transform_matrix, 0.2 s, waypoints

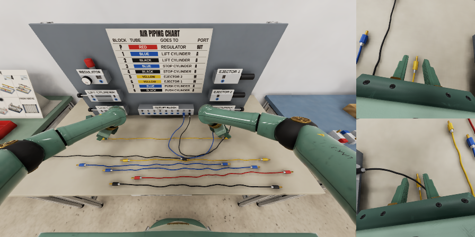R 526 -269 855, 3 -67 -74, -100 -3 -1, 34. L 514 419 850, 0 68 -73, 100 -1 -1, 34. Base. Head 0 47. Camera 142 0 1385, 68 0 -73, 0 -100 0
right matrix: 0.016 -0.999 0.034 0.526 -0.742 -0.035 -0.670 -0.269 0.671 -0.014 -0.742 0.855; gripper: 0.034
left matrix: 0.013 1.000 0.001 0.514 0.733 -0.010 0.680 0.419 0.680 -0.008 -0.734 0.850; gripper: 0.034
base: 0.000 0.000 0.000
head: 0.001 0.822

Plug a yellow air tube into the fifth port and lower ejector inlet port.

right matrix: 0.009 -1.000 0.015 0.526 -0.748 -0.017 -0.664 -0.268 0.664 -0.005 -0.748 0.842; gripper: 0.016
left matrix: 0.010 1.000 -0.002 0.518 0.734 -0.006 0.680 0.416 0.680 -0.009 -0.734 0.839; gripper: 0.021
